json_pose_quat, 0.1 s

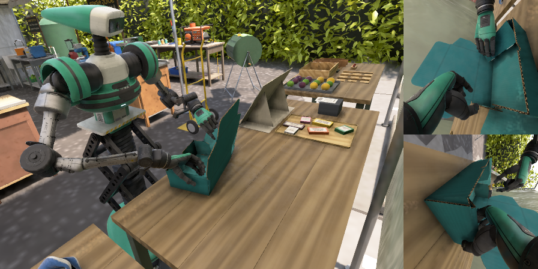R 516 -98 56, 73 7 -68, -10 99 -1, 46, tips 15 18 124, 21 82 125, 4 77 125, -13 75 122, -28 77 110. L 472 125 120, 54 7 -84, -58 76 -31, 18, tips 15 -24 124, 15 -70 125, 6 -43 74, -10 -41 66, -21 -38 59. Base. Camera 944 -680 618, -49 74 -46, 86 51 -9
{"right": {"position": [0.516, -0.098, 0.056], "rotation": [0.398, -0.047, 0.916, 0.017], "gripper": 0.046, "thumb": [0.015, 0.018, 0.124], "index": [0.021, 0.082, 0.125], "middle": [0.004, 0.077, 0.125], "ring": [-0.013, 0.075, 0.122], "little": [-0.028, 0.077, 0.110]}, "left": {"position": [0.472, 0.125, 0.120], "rotation": [0.273, -0.343, 0.896, -0.068], "gripper": 0.018, "thumb": [0.015, -0.024, 0.124], "index": [0.015, -0.070, 0.125], "middle": [0.006, -0.043, 0.074], "ring": [-0.010, -0.041, 0.066], "little": [-0.021, -0.038, 0.059]}, "base": [0.000, 0.000, 0.000]}

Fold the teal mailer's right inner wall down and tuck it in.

{"right": {"position": [0.516, -0.099, 0.056], "rotation": [0.398, -0.048, 0.916, 0.016], "gripper": 0.047, "thumb": [0.015, 0.017, 0.124], "index": [0.021, 0.081, 0.125], "ring": [-0.013, 0.074, 0.122], "little": [-0.028, 0.076, 0.110]}, "left": {"position": [0.465, 0.123, 0.121], "rotation": [0.240, -0.407, 0.877, -0.087], "gripper": 0.019, "thumb": [0.015, -0.023, 0.124], "index": [0.015, -0.071, 0.125], "middle": [0.006, -0.044, 0.074], "ring": [-0.010, -0.040, 0.065], "little": [-0.021, -0.039, 0.059]}}
